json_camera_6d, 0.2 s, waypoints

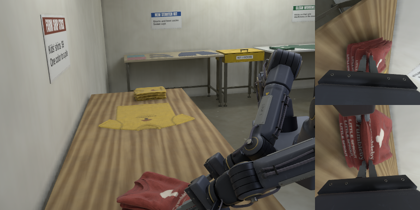R 124 255 942, -70 58 42, -61 -79 8, 7. L 67 289 837, -61 52 60, -61 -79 7, 8. Base. Camera 588, -5 -96 -27
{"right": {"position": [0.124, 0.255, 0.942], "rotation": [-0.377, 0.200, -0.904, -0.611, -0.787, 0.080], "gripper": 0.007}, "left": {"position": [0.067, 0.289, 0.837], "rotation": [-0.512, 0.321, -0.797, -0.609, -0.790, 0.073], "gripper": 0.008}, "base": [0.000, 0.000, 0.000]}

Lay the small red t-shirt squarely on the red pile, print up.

{"right": {"position": [0.128, 0.256, 0.940], "rotation": [-0.376, 0.201, -0.904, -0.612, -0.787, 0.080], "gripper": 0.006}, "left": {"position": [0.072, 0.291, 0.835], "rotation": [-0.510, 0.321, -0.798, -0.614, -0.786, 0.076], "gripper": 0.006}, "base": [0.000, 0.000, 0.000]}
